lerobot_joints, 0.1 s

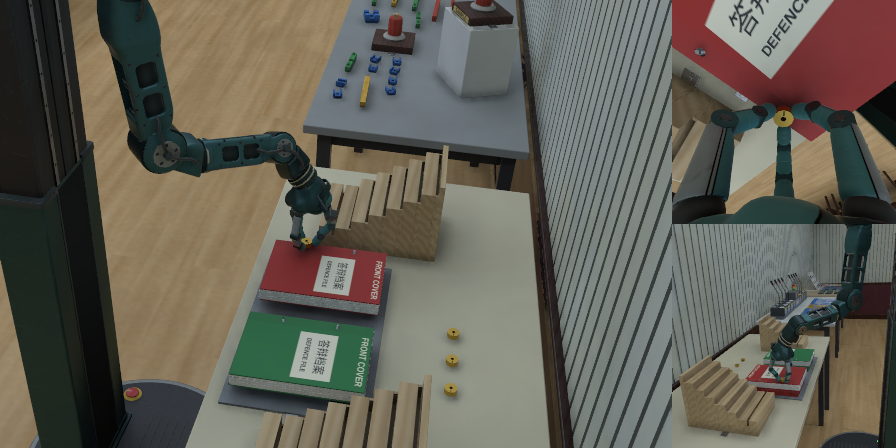R joints -42 0 82 -25 -49 -139, 362 205 821, -1 0 -100, -98 -21 1, 23, tips 0 -20 152, 17 10 152, -17 10 152. Torso joints 832. Base. Camera 603 -1264 1900, -10 82 -57, 99 16 6
{"j1.pos": -41.7, "j2.pos": -0.3, "j3.pos": 81.8, "j4.pos": -24.9, "j5.pos": -48.6, "j6.pos": -139.4, "grip.pos": 15, "thumb_x.pos": 0.0, "thumb_y.pos": -19.9, "thumb_z.pos": 152.4, "index_x.pos": 17.0, "index_y.pos": 9.8, "index_z.pos": 151.9, "middle_x.pos": -16.7, "middle_y.pos": 9.7, "middle_z.pos": 152.2, "t1.pos": 832.0, "forward.pos": 0.0, "left.pos": 0.0, "turn_left.pos": 0.0}

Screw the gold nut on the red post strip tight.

{"j1.pos": -45.7, "j2.pos": 3.3, "j3.pos": 77.6, "j4.pos": -37.3, "j5.pos": -62.8, "j6.pos": -110.0, "grip.pos": 2, "thumb_x.pos": 0.0, "thumb_y.pos": -6.8, "thumb_z.pos": 145.8, "index_x.pos": 1.2, "index_y.pos": 0.7, "index_z.pos": 143.2, "middle_x.pos": 0.0, "middle_y.pos": 0.0, "middle_z.pos": 142.7, "t1.pos": 832.0, "forward.pos": 0.0, "left.pos": 0.0, "turn_left.pos": 0.0}
